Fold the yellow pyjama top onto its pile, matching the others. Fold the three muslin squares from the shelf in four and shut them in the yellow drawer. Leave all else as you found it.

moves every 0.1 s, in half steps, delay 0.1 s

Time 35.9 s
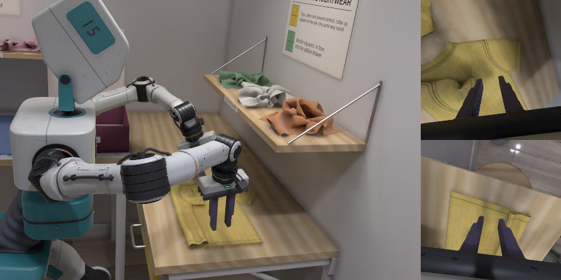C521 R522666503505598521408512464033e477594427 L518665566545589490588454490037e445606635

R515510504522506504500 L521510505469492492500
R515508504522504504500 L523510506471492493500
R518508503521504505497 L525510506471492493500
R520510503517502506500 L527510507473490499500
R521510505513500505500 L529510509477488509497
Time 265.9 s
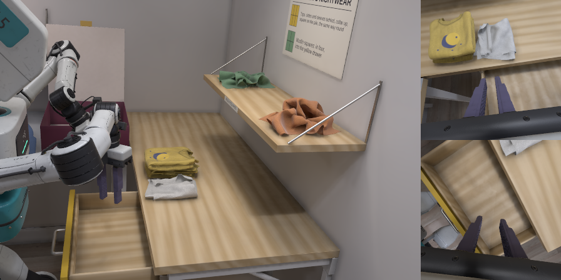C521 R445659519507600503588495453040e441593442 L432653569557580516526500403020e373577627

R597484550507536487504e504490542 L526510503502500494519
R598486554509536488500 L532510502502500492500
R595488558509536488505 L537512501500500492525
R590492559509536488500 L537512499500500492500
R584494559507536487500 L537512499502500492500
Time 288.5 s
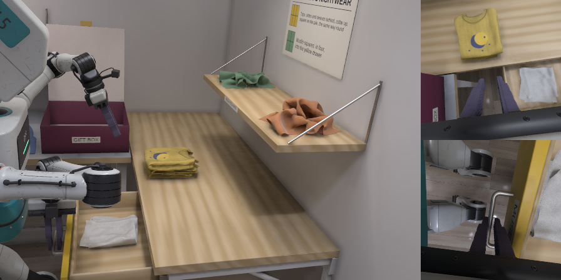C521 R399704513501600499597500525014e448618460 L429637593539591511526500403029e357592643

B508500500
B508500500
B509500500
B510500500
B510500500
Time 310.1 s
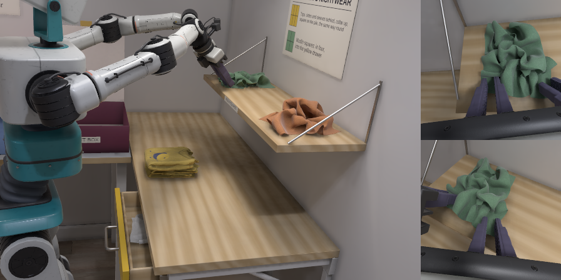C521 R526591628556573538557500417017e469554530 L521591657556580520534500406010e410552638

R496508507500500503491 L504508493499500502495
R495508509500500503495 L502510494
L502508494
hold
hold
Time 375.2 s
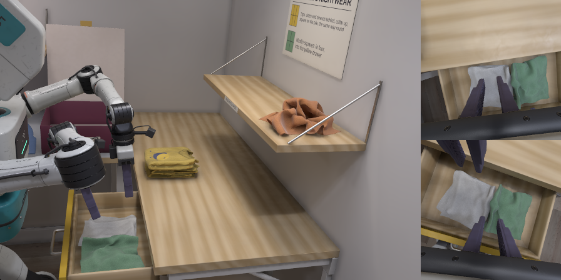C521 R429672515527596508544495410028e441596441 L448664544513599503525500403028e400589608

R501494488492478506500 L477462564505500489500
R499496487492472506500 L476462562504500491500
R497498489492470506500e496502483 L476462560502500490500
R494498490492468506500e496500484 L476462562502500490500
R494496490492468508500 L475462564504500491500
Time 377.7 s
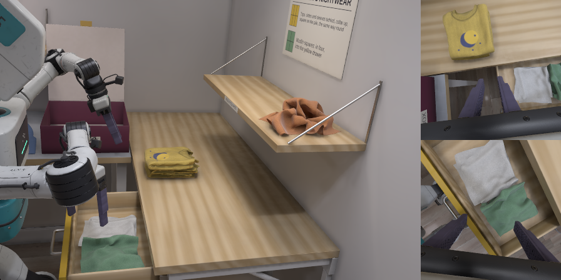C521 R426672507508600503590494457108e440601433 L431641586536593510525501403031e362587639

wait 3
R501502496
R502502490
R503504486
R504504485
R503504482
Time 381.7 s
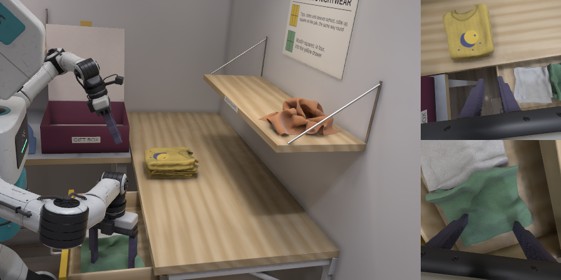C521 R446702495500600500597500477104e439619423 L431641586536593510525501403031e362587639

R500508500
R500504500
hold
R500502500
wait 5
R500504500
hold
R500504500
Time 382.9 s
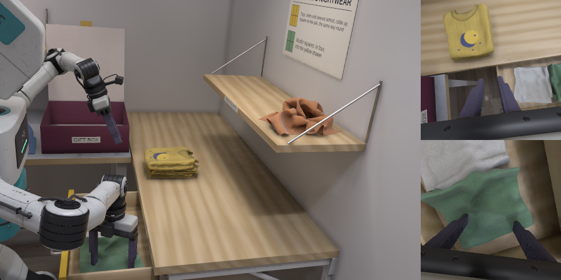C521 R446704495499600500597500477104e439620423 L431641586536593510525501403031e362587639

hold
R500504498
R502504492
R503504486500502498500
R504504483499504498500 L500500500
R505504481498504500500
R505504481498504500500
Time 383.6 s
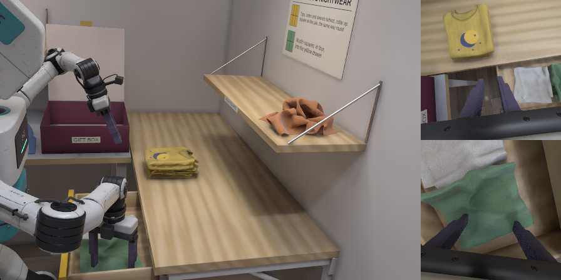C521 R447704492500600500597500475104e437620420 L431641586536593510525501403031e362587639

R505504481498504500500
R505502481498504500500
R503504486
R501504494500502498500
hold
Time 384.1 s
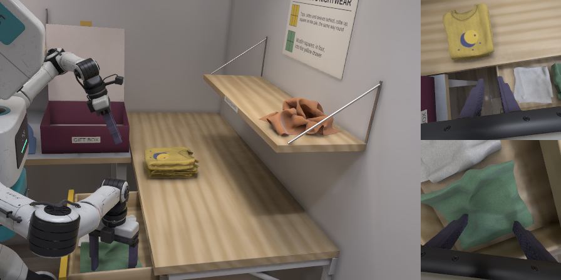C521 R448704489499600500596501472104e436620417 L431641586536593510525501403031e362587639

hold
R501504496498500500500
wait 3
R500484500
R501468502498500500490
R506460510499500498490
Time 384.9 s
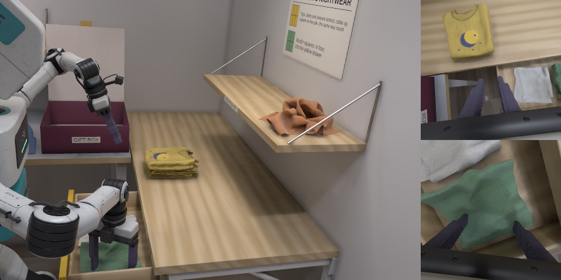C521 R448701489499600500596501472104e436619417 L431641586536593510525501403031e362587639

R508460518499502498460
R512466526500502500460
R515474531500502500460
R517486529498502500470
R518496527500500500461
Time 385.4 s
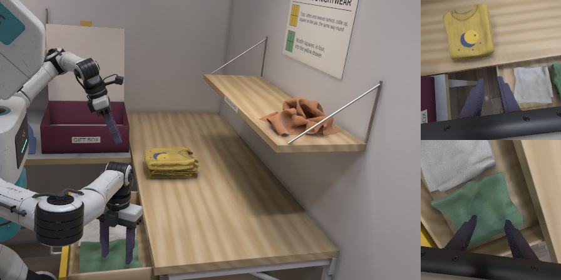C521 R451692495500600499596499470064e439615423 L431641586536593510525501403031e362587639

R518502525
R518502525500500500468
R516502525
R514502524500500500487
R512502524
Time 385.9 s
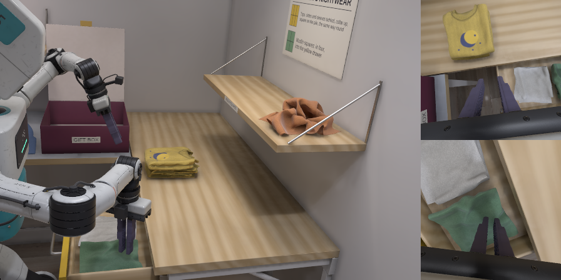C521 R456693502500600499596500470002e442616430 L431641586536593510525501403031e362587639

R509504523
R502508523
R500514525
R497518526
R497520526
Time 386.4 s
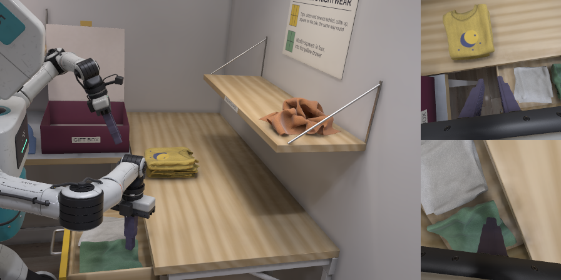C521 R457694508500600499596500470000e444617436 L431641586536593510525501403031e362587639

R495520526
R494520525
R495518521
R495516519
R496514517
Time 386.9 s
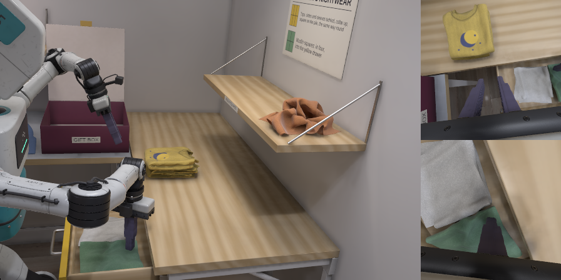C521 R455700515500600499596500470000e446620443 L431641586536593510525501403031e362587639

R496514515
R497512512e502496509
R498508510e501498511
R499496506
R498488500
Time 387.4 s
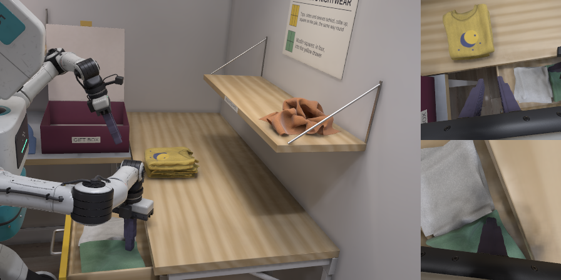C521 R454703519500600499596500470000e446621446 L431641586536593510525501403031e362587639

R498478500
R497470497
R488464484
R478460472
R469466461
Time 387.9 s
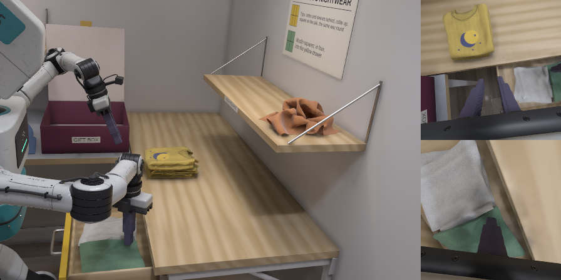C521 R452695516500600499596500470000e445616442 L431641586536593510525501403031e362587639

R464474456500500500500
R461486459
R461498465
R462506470
R463510474
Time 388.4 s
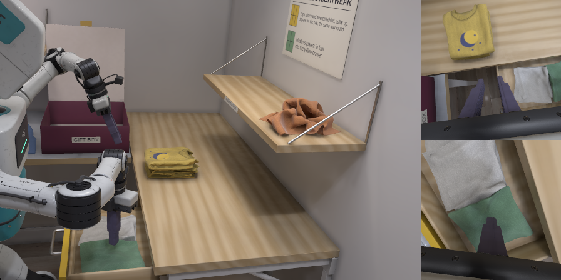C521 R444691507501600500595499470000e443615432 L431641586536593510525501403031e362587639

R468512479
R475514485
R480516497
R481516510e505500512
R485518519
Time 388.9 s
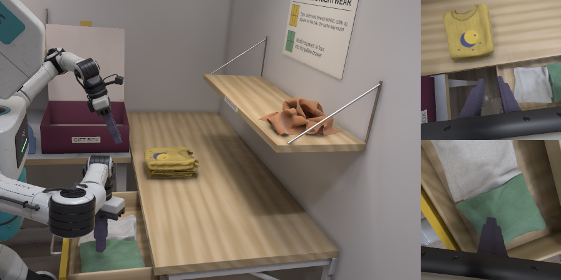C521 R436694502500600499595499470000e441616428 L431641586536593510525501403031e362587639

R488518524
R491518527
R492518525
R494516523
R495514519
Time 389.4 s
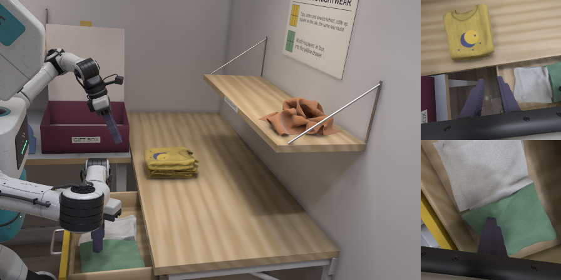C521 R432700509500600499596500470000e444619437 L431641586536593510525501403031e362587639

R496514517
R496514515
R497510512
R498506508
R499498504
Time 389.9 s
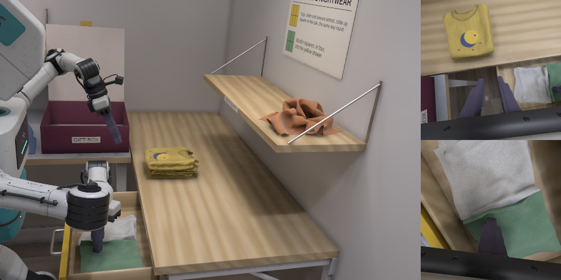C521 R431703513500600499595500470000e445620441 L431641586536593510525501403031e362587639

R500486502
R500474500
R498466500500500500510
R494460499500496500508
R493456496500490500513
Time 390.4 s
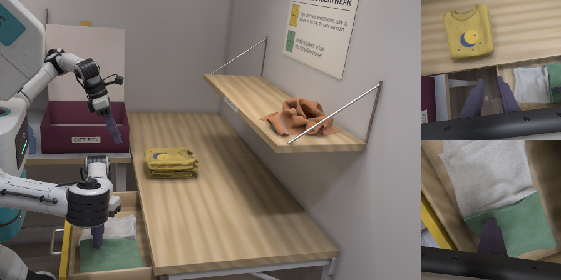C521 R431697513500600499596500471000e445617441 L431641586536593510525501403031e362587639

R487450495500488500500
R484450492500488500500
R489468495
hold
hold
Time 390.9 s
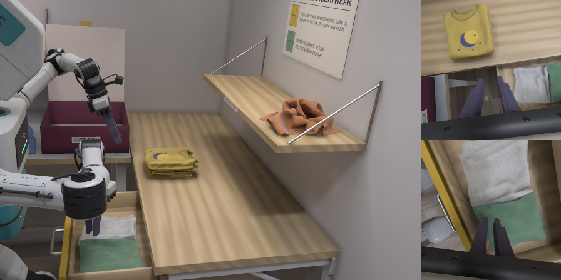C521 R428686512501600500598499479013e444612439 L431641586536593510525501403031e362587639

hold
hold
hold
R489470495500494500507
R480446491500490500500
R484458492498492500500
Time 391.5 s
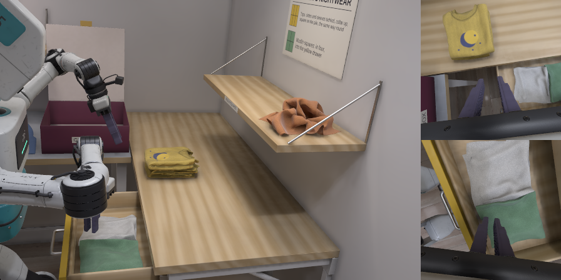C521 R426680511501600500598499483013e444609438 L431641586536593510525501403031e362587639

hold
hold
hold
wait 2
R521508524502502500493e504496517
R541514548502506500488
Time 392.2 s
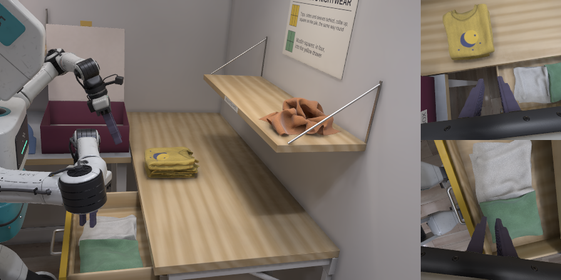C521 R425679511500600499599499484020e444608440 L431641586536593510525501403031e362587639

R550518556502506500500
R549518552502506500480
R546518545502506500500
R545518541502506499500
R547518535
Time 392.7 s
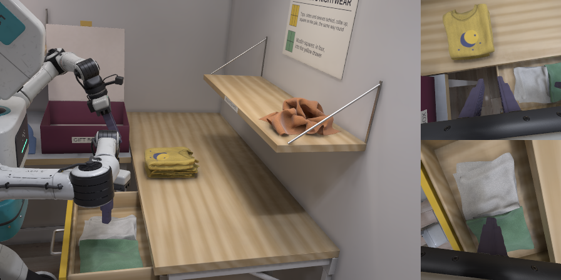C521 R438684525499600500598501478000e446612451 L431641586536593510525501403031e362587639

R547520533500502498500
R548520531
R544520528
R538520520
R528520513
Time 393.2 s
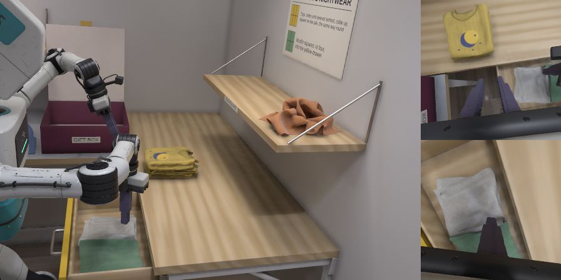C521 R449689532499600500597501477000e447615458 L431641586536593510525501403031e362587639

R518520503
R512520495
R510520486
R506520483
R504520483
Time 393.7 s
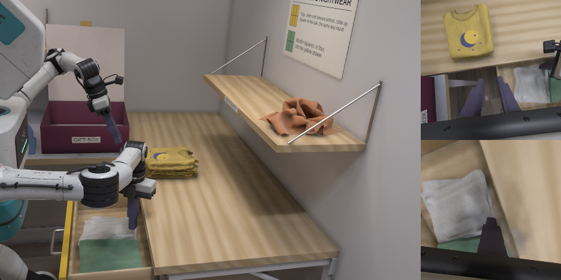C521 R455695532500600500597500477000e447618457 L431641586536593510525501403031e362587639

R504520483
R504518483
R504518485
R503516488
R503516488
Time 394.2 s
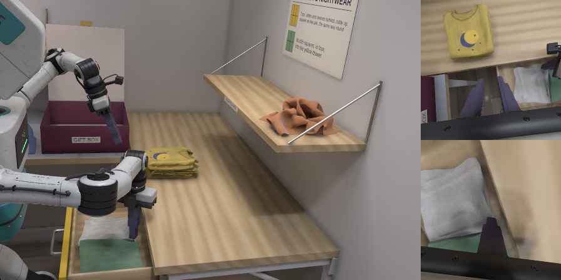C521 R456700528500600500597500477000e447621454 L431641586536593510525501403031e362587639

R502514490
R502510492
R501498496
R500486500
R498476501
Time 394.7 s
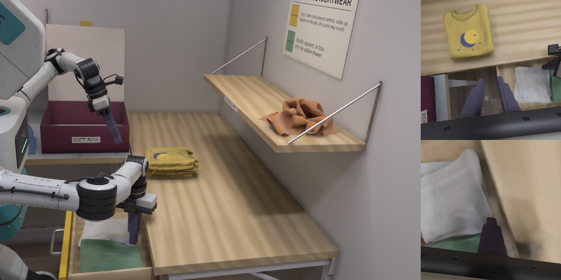C521 R456701526500600500597500477000e447621452 L431641586536593510525501403031e362587639

R493472502
R478468507
R459464514
R446468517e500474516
R438478517
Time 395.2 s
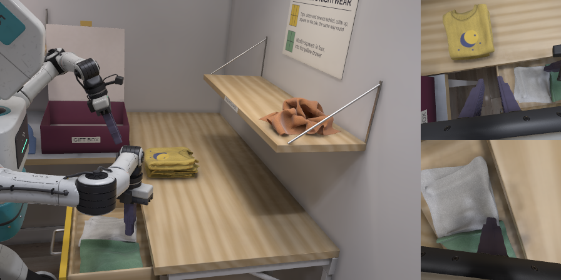C521 R450693528500600500597500477000e447616454 L431641586536593510525501403031e362587639

R441490514
R447500507
R452506502
R456510501
R465512499
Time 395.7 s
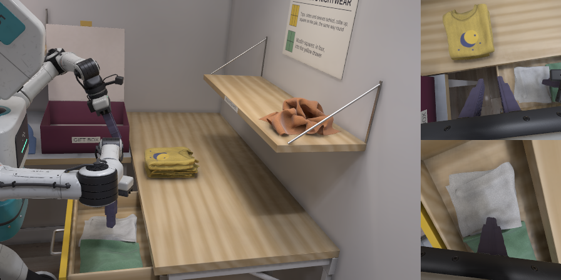C521 R435692530501600500597500477000e447615457 L431641586536593510525501403031e362587639

R474512497
R483514494
R490518489
R496518484
R501518482
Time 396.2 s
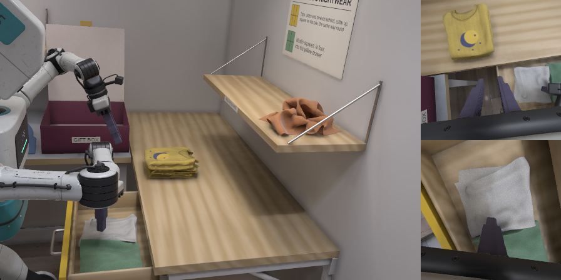C521 R430696528500600500597500477000e447617455 L431641586536593510525501403031e362587639

R503516480
R504514483
R503514486
R503512488
R503512488
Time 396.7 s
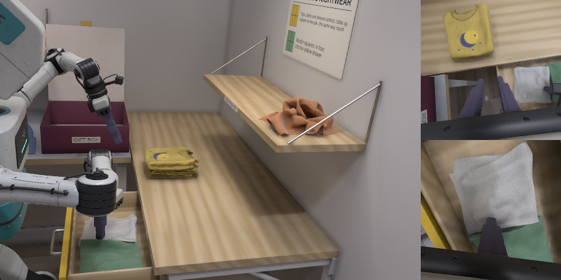C521 R430700524500600500597500477000e447619452 L431641586536593510525501403031e362587639

R503512488
R502510490
R501504494
R500494498
R500486498
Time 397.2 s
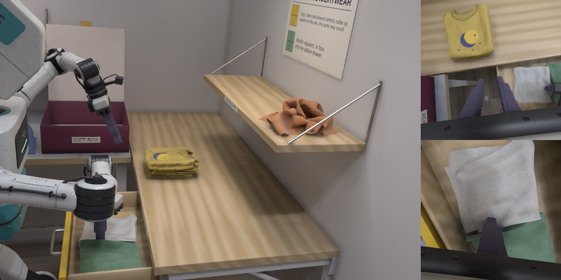C521 R431702521500600500597500477000e446620449 L431641586536593510525501403031e362587639

R498474500
R496466499500498500510
R493460496500494500508
R487456493500490502513
R478450488500488502500
